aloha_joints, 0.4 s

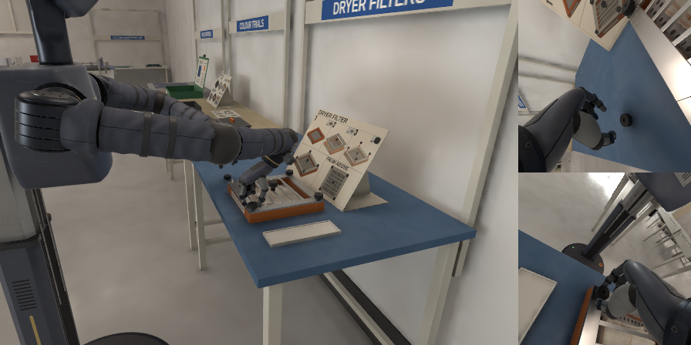R joints 78 3 -93 46 112 -104 -131, 521 -34 920, 0 0 -100, -100 8 0, 12, tips 15 28 124, 15 65 125, 7 45 63, -10 43 56, -22 42 51. L joints 68 51 -88 109 29 -99 72, 518 333 927, -16 45 -88, -93 -37 -2, 27, tips 15 -18 124, 15 -76 125, 6 -44 74, -10 -40 66, -22 -39 60. Torso joints 746. Base. Camera 265 -953 1388, 27 90 -36, 96 -29 0
[1.187, 0.894, -1.544, 1.902, 0.511, -1.732, 1.257, 0.28, 0.015, -0.018, 0.124, 0.015, -0.076, 0.125, 0.006, -0.044, 0.074, -0.010, -0.040, 0.066, -0.022, -0.039, 0.060, 1.363, 0.059, -1.628, 0.810, 1.950, -1.809, -2.281, 0.13, 0.015, 0.028, 0.124, 0.015, 0.065, 0.125, 0.007, 0.045, 0.063, -0.010, 0.043, 0.056, -0.022, 0.042, 0.051, 0.746, 0.000, 0.000, 0.000]

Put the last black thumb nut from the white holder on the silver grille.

[1.119, 0.889, -1.388, 1.838, 0.639, -1.816, 1.662, 0.28, 0.015, -0.018, 0.124, 0.015, -0.076, 0.125, 0.006, -0.044, 0.074, -0.010, -0.040, 0.066, -0.021, -0.039, 0.060, 1.362, 0.056, -1.629, 0.804, 1.949, -1.809, -2.285, 0.00, 0.016, 0.051, 0.116, 0.019, 0.041, 0.116, 0.007, 0.044, 0.063, -0.011, 0.042, 0.056, -0.021, 0.042, 0.051, 0.746, 0.000, 0.000, 0.000]
